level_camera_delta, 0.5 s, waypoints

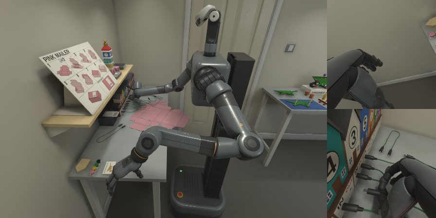R -292 713 1381, -39 92 -1, 21 10 97, 0, tips 17 34 108, 25 55 109, 6 45 63, -14 43 56. L -150 569 400, 0 100 0, 94 0 35, 96, tips 17 13 122, 29 -106 123, 6 -107 125, -18 -107 121. Base. Camera 743, 0 51 86, 100 0 0

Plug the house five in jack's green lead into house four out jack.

R495501500500500500501t502507496i499494497m500500500r500500500 B500500500
